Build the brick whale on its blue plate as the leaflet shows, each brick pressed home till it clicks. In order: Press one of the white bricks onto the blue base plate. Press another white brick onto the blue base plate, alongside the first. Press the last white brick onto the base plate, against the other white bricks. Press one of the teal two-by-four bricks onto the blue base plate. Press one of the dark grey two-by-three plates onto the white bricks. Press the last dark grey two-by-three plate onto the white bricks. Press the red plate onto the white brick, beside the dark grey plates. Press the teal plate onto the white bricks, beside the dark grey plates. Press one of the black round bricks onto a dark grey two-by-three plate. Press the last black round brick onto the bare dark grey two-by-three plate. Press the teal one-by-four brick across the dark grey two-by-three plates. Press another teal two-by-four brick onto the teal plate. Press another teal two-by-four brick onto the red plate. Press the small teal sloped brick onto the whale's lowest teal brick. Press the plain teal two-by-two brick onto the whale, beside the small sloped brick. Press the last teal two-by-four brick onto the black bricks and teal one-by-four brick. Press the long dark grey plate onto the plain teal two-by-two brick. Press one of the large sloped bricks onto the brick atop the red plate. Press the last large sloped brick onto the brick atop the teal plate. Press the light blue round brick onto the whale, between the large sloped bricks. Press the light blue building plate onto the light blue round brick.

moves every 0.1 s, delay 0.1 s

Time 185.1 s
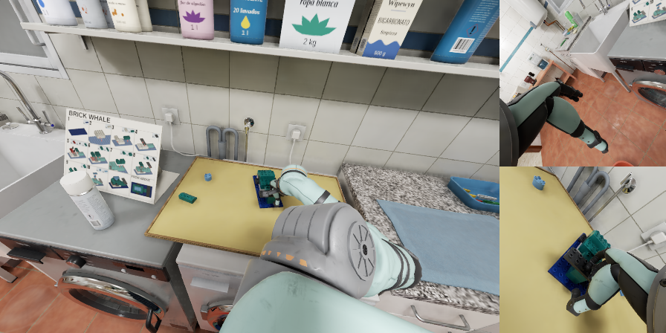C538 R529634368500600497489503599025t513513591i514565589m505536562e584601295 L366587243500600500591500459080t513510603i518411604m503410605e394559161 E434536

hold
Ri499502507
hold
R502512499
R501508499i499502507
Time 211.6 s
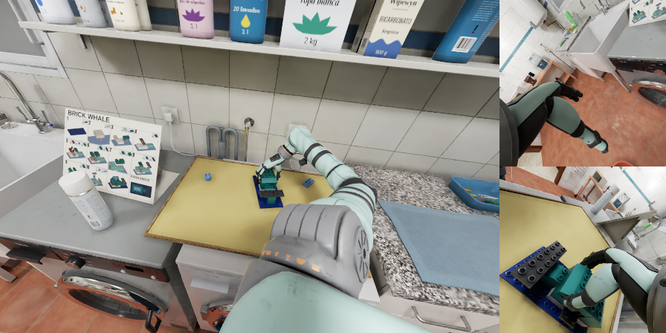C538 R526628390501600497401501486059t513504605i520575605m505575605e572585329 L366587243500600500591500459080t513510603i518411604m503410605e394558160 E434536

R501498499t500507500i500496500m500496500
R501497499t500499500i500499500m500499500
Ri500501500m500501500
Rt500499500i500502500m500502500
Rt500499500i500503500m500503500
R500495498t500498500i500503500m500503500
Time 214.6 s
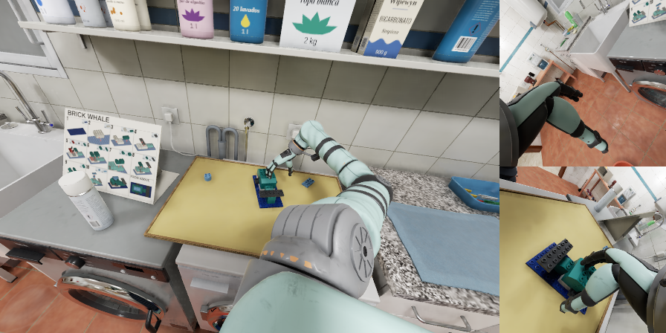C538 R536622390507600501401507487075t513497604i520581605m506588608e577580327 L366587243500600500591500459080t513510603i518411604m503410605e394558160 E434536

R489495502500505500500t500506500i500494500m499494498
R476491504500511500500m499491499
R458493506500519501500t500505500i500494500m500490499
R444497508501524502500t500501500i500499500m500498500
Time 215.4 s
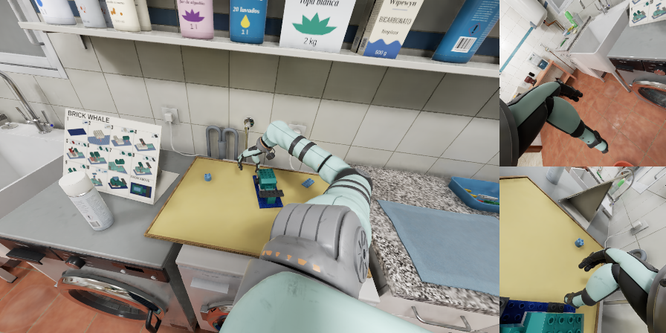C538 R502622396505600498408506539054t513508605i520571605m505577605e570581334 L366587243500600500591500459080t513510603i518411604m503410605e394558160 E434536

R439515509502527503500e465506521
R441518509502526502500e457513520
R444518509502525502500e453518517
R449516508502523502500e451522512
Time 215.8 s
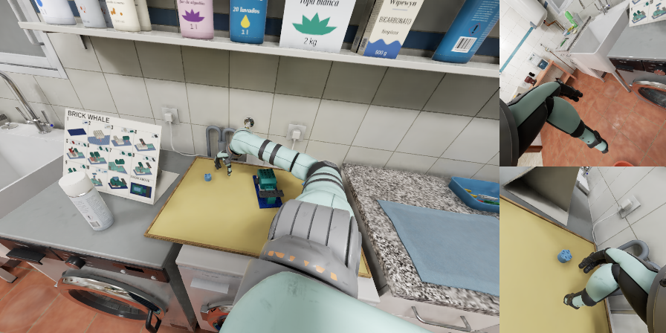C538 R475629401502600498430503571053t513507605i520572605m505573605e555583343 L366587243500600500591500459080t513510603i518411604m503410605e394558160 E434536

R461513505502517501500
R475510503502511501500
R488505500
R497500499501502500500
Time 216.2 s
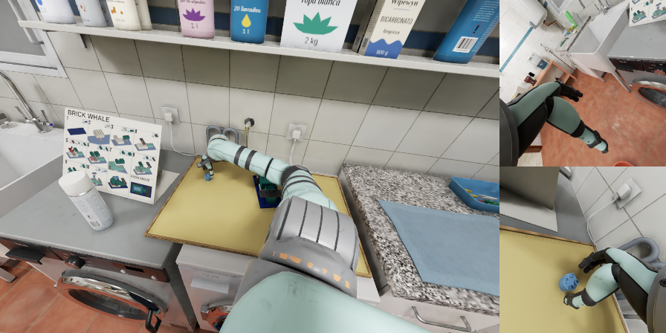C538 R461635403500600499448501585053t513507605i520572605m505573605e538590346 L367587243500600500591500459080t513510603i518411604m503410605e394558159 E434536

hold
R501498499500500500500
hold
hold
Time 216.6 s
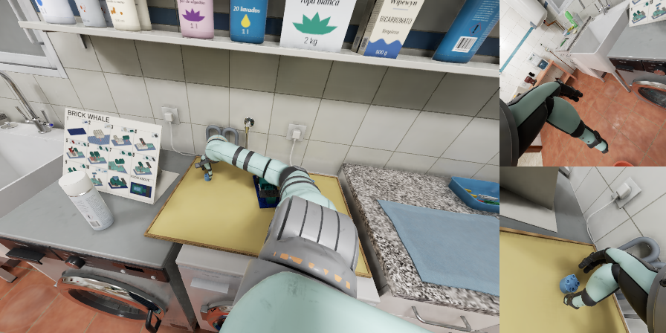C538 R460635403500600500448501586053t513507605i520572605m505573605e537591346 L366587243500600500591500459080t513510603i518411604m503410605e394558160 E434536

R501506498t500502500i500497500m500497500
R501513498501499501500t500505500i500495500m500495500
R501512498i500495500m500495500
R501508499t500505500i500495500m500495500
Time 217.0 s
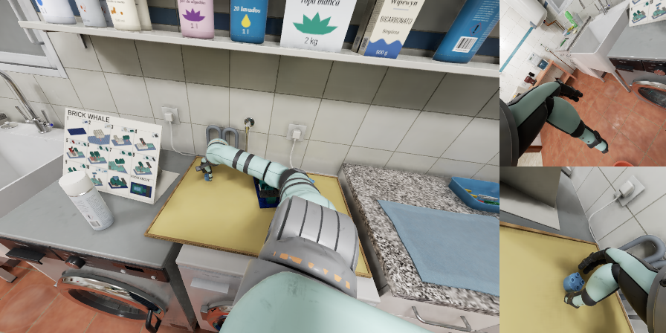C538 R460639403500600500448500585047t513509605i520569605m505569605e537593345 L366587243500600500591500459080t513510603i518411604m503410605e394558160 E434536

R501503499t500504500i500495500m500495500
Rt500504500i500495500m500495500
Rt500504500i500495500m500495500
Rt500504500i500495500m500495500
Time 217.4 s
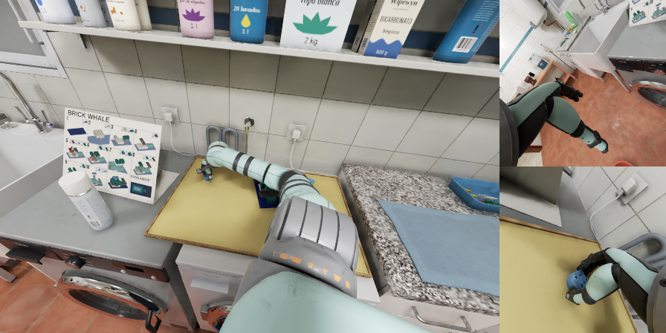C538 R460641403500600500448500585037t513514605i520563605m505563605e537594345 L366587243500600500591500459080t513510603i518411604m503410605e394558160 E434536

Rt500504500i500495500m500495500
R501496499t500504500i500495500m500495500
R506488498t500504500i500495500m500495500
R514478497500501500500t500499500i499500500m500495500
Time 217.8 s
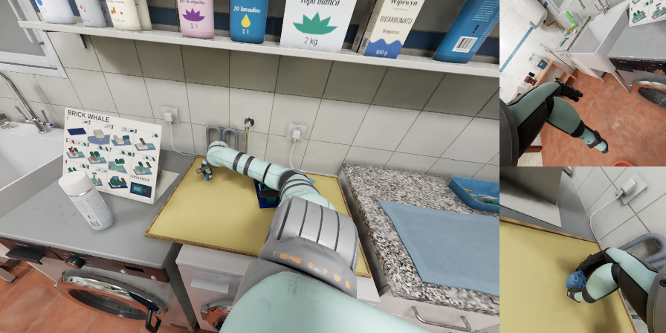C538 R461640403500600500448500585028t513517605i520558605m505558606e537594345 L366587243500600500591500459080t513510603i518411604m503410605e394558160 E434536

R530472496500502500500t500504499i499499499m500499499
R544470495500503500500t500510498i499496499m500497498
R551469494500503499500t501516496i500494498m500496497
R553470494499503499500t501515497i500493499m500494498
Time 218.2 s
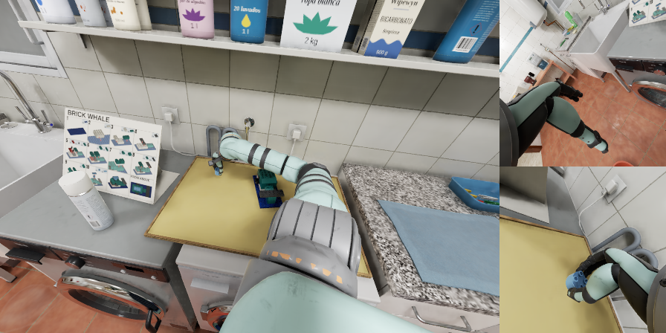C538 R475629402499600501451499587026t513518604i520557605m505557605e549586344 L366587243500600500591500459080t513510603i518411604m503410605e394558159 E434536

R554474494499503500500e540484482
R555479494500504500500e538492477
R558487494500504499500i498492498m500493498e536497473
R559495494500504499500
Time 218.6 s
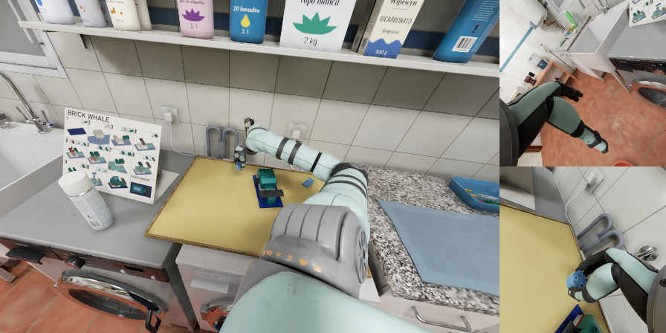C538 R498619400499600500455499589025t513519604i521557606m505557605e568578336 L366587243500600500591500459080t513510603i518411604m503410605e394558160 E434536

R556499495500504500500
R550501495500504500500
R537502496500503499500
R524503497
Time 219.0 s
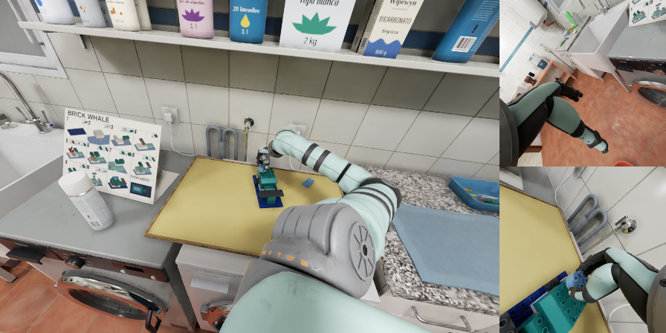C538 R521619398499600500460499592025t513519604i520557605m505557605e580579324 L366587243500600500591500459080t513510603i518411604m503410605e393558160 E434536

R512501498
R504500498
hold
R500498499500501500500
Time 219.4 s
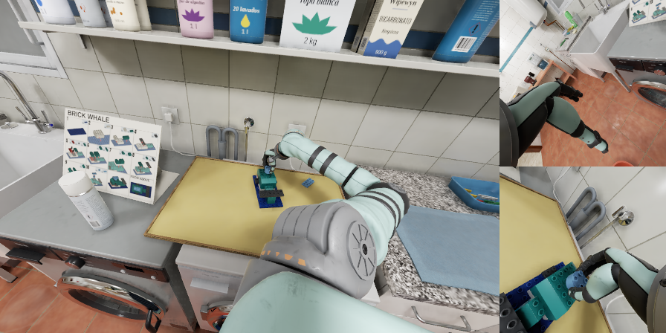C538 R525621397500600500460500592025t513519604i520557605m505557605e583580320 L366587243500600500591500459080t513510603i518411604m503410605e394558160 E434536

hold
hold
R499501499500500501500
R498504499500500502500
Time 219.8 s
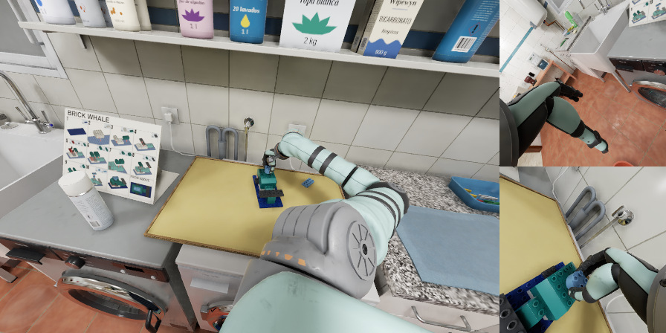C538 R525621398500600500461500592025t513519604i520557605m505557605e583580320 L366587243500600500591500459080t513510603i518411604m503410605e394558160 E434536

R499504499
R500503499500500501500
R501501500
R501499501
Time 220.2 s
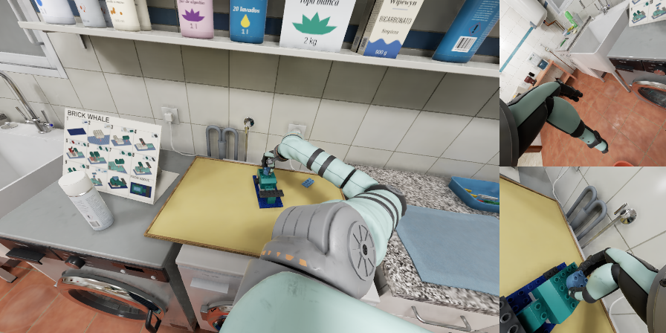C538 R524623398498600500461499592025t513519604i520557605m505557605e582582320 L366587243500600500591500459080t513510603i518411604m503410605e394558160 E434536

hold
hold
hold
R501502499t502522494i499489497m499491497
R501505499t503529490i498486495m499487495
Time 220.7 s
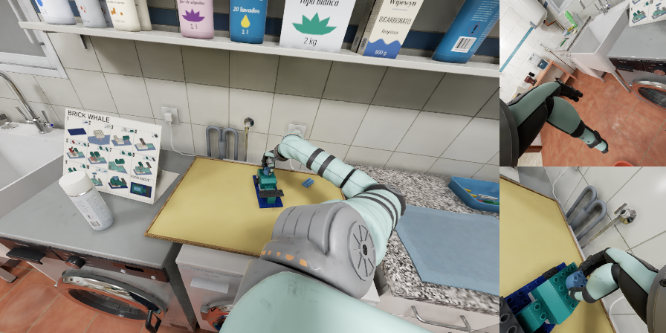C538 R525623398498600500461499592025t513518604i520556605m505556605e582582320 L366587243500600500591500459080t513510603i518411604m503410605e394558160 E434536

R501507500t503529489
R501507500t503530489i498484495m500486494
R501507500m500487495
hold
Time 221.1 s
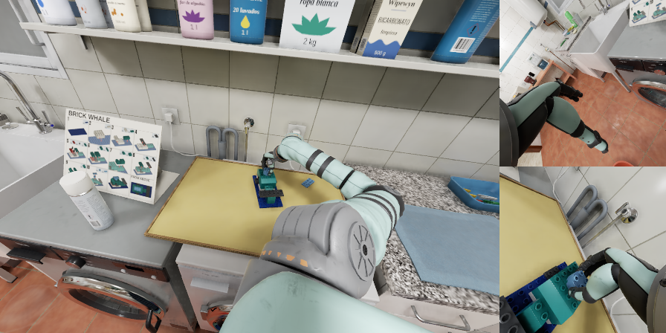C538 R524624399498600500461499592024t513519604i519556605m505556605e582583321 L366587243500600500591500459080t513510603i518411604m503410605e394559161 E434536

hold
R501503500t502523493i498489497m500489496
R501499500t501508498i499496499m500496499
R501498500t500499500i500501500m500501500
Rt500499500i500501500
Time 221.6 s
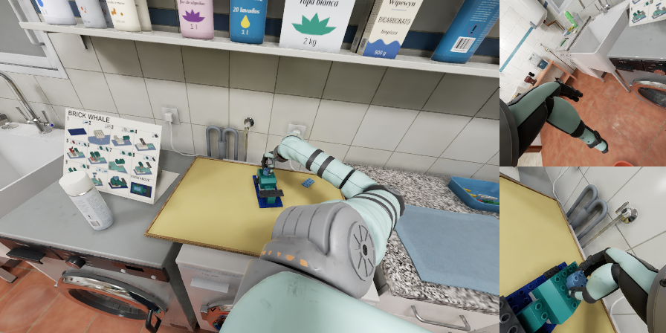C538 R524624399498600500461499592025t513519604i520556605m505556605e582582321 L366587243500600500591500459080t513510603i518411604m503410605e394558160 E434536

Rt500499500i500502500m500502500
Rt500499500i500503500m500503500
Rt500496500i500506500m500506500
R500497499t500494500i500508500m500507500
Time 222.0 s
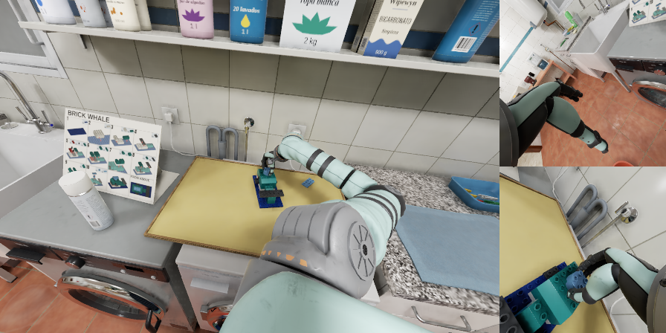C538 R525624398498600500461499592030t513516604i520558605m505558605e582582320 L366587243500600500591500459080t513510603i518411604m503410605e394558160 E434536

R500487499i500506500m500506500
R501477498t500499500i500503500
R501482498
Rt500502500
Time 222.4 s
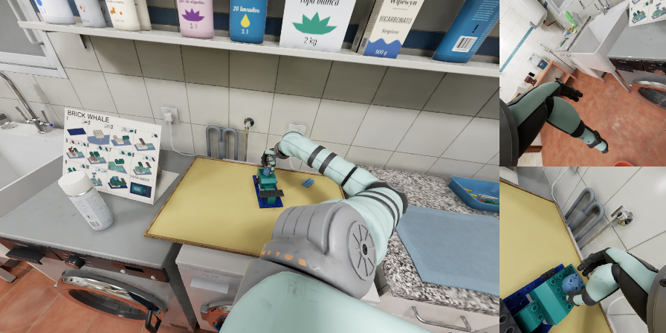C538 R525619398498600500461499592042t513511604i520566605m505565605e583579320 L366587243500600500591500459080t513510603i518411604m503410605e394558160 E434536

R500498499
hold
hold
Rt499498501i499503501m500496499
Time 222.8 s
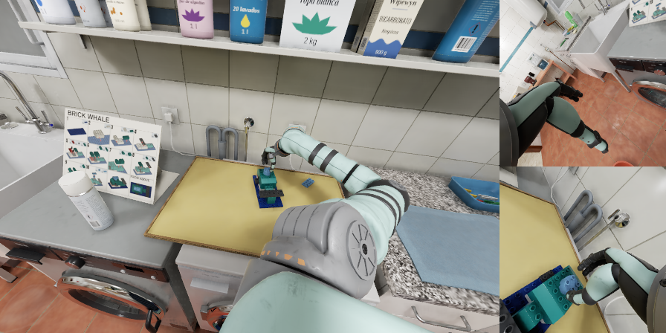C538 R525618398498600500461499592040t513513604i520566605m505566605e583578321 L366587243500600500591500459080t513510603i518411604m503410605e394558160 E434536

Rt499491501i497511501m499483490
Rt500483500i496517500m499473473
Rt500480498i495517498m500477465
Ri495513497m501487471
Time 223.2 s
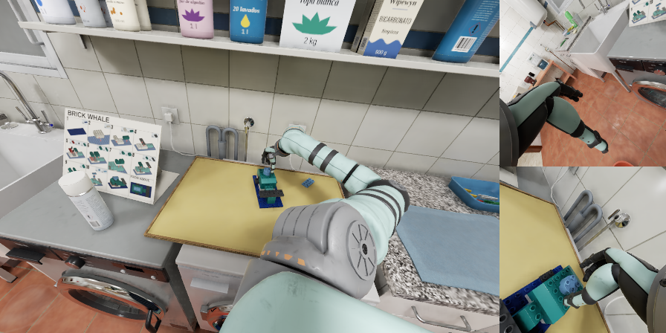C538 R525618398498600500461499592047t512501605i517579606m504543587e583578321 L366587243500600500591500459080t513510603i518411604m503410605e394558160 E434536

Rt500491498m501498485
Rm501498494
Rm500500496
R501497499t500505501i500495501
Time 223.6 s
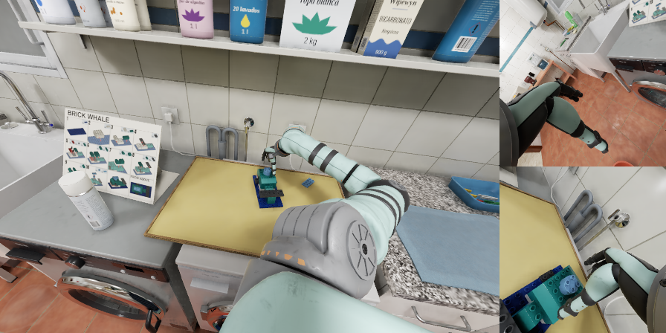C538 R525618398498600500461499592060t512489603i513589604m505536565e583578321 L366587243500600500591500459080t513510603i518411604m503410605e394558160 E434536

R509494500500499500500t500510499i500488496
R520491501500497500500t500514495i500484490m500500499
R537492503500493500500t500514488i500486487
R552497506500489499500t500511488i500490491e508503486
